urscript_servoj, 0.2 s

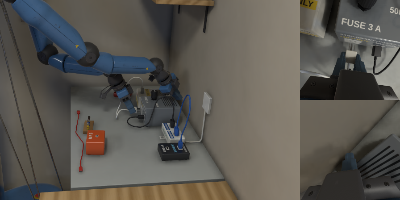R joints -17 39 43 3 -43 56, 761 -5 104, 61 22 -76, -45 -70 -56, 0. L joints -31 9 85 -15 -70 33, 541 0 46, 48 0 -88, 0 -100 0, 25. Torso joints 745. Base. Camera 269 -1572 782, 20 90 -39, 98 -19 7
servoj([-0.2901, 0.6865, 0.7578, 0.0483, -0.7429, 0.9688]) # right
rq_move(255) # right
servoj([-0.5449, 0.1629, 1.4782, -0.2619, -1.2176, 0.5830]) # left
rq_move(188) # left
set_torso([0.745])
set_base([0.000, 0.000, 0.0000])

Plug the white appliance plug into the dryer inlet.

servoj([-0.2906, 0.6782, 0.7679, 0.0485, -0.7494, 0.9688]) # right
servoj([-0.5436, 0.1645, 1.4687, -0.2631, -1.2080, 0.5840]) # left
rq_move(253) # left
